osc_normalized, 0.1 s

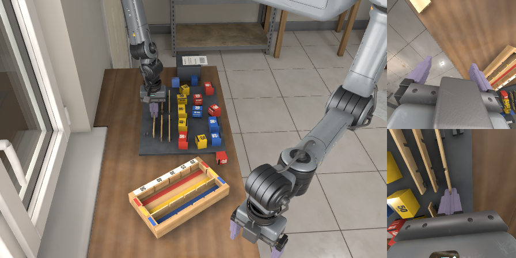R 110 -449 32, 0 0 -100, 67 -74 0, 3. L 460 214 205, 0 0 -100, 0 -100 0, 94. Base. Camera 895 374 946, -59 -46 -66, -63 78 1

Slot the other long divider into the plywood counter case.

[0.000, 0.000, 0.043, 0.000, 0.000, 0.000, 0.99, 0.000, 0.000, 0.000, 0.000, 0.000, 0.000, -1.00, 0.000, 0.000, 0.000]
